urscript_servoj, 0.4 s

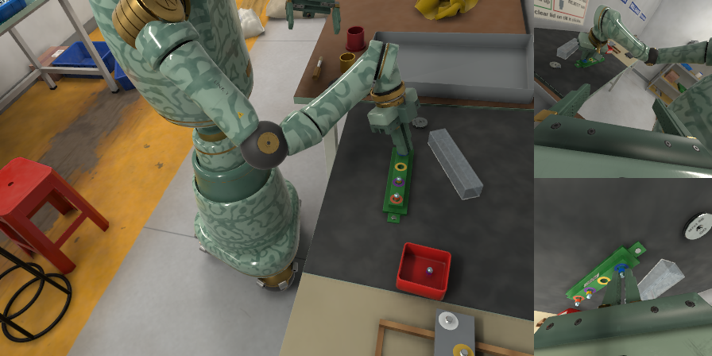R joints 44 29 -46 95 66 -122 -57, 531 -246 38, 28 -24 -93, 67 74 0, 9. L joints 53 62 -75 132 121 -24 147, 334 48 199, 7 -96 -28, -94 -15 31, 110. Torso joints 347. Base. Camera 398 -884 682, -20 64 -74, 98 10 -18
servoj([0.7657, 0.5063, -0.8016, 1.6520, 1.1587, -2.1343, -0.9927]) # right
rq_move(235) # right
servoj([0.9311, 1.0802, -1.3067, 2.2982, 2.1130, -0.4244, 2.5648]) # left
rq_move(0) # left
set_torso([0.347])
set_base([0.000, 0.000, 0.0000])

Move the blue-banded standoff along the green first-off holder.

servoj([0.7641, 0.5062, -0.8021, 1.6524, 1.1575, -2.1330, -0.9917]) # right
rq_move(205) # right
set_base([0.000, 0.000, 0.0002])
